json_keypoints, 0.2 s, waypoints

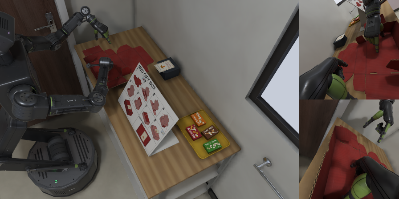R 491 143 14, 2 0 -100, 28 96 1, 68, tips 14 -10 124, 14 102 125, 6 44 72, -10 41 64, -22 40 58. L 560 366 103, 7 -10 -99, -59 80 -12, 72, tips 15 12 123, 15 -106 124, 6 -44 74, -10 -40 66, -21 -39 60. Base. Camera 234 -984 1188, 29 54 -79, 90 -44 3
{"right": {"points": [488.0, 142.9, 133.5, 478.3, 100.9, 13.2, 503.0, 185.2, 13.8], "thumb": [13.6, -10.1, 123.6], "index": [14.0, 101.7, 124.9], "middle": [6.2, 43.6, 72.3], "ring": [-9.8, 40.7, 64.2], "little": [-21.7, 39.7, 58.0]}, "left": {"points": [551.5, 377.7, 221.8, 532.4, 402.9, 97.2, 586.8, 329.2, 108.1], "thumb": [14.6, 12.4, 122.5], "index": [15.4, -105.7, 123.6], "middle": [5.7, -43.9, 74.1], "ring": [-10.2, -39.8, 66.0], "little": [-21.3, -39.1, 60.0]}, "base": [0.0, 0.0, 0.000]}

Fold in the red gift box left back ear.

{"right": {"points": [488.6, 142.8, 133.0, 479.4, 102.9, 12.8, 502.8, 182.8, 13.3], "thumb": [14.6, -6.5, 124.6], "index": [15.0, 99.6, 125.9], "middle": [6.2, 43.7, 71.9], "ring": [-9.9, 40.7, 63.8], "little": [-21.4, 39.7, 58.1]}, "left": {"points": [552.4, 377.9, 221.0, 533.1, 403.1, 96.4, 587.6, 329.4, 107.2], "thumb": [14.7, 12.5, 122.5], "index": [15.4, -105.2, 123.4], "middle": [5.7, -43.9, 74.0], "ring": [-10.2, -39.9, 65.7], "little": [-21.1, -39.1, 59.7]}, "base": [0.2, -0.3, 0.000]}
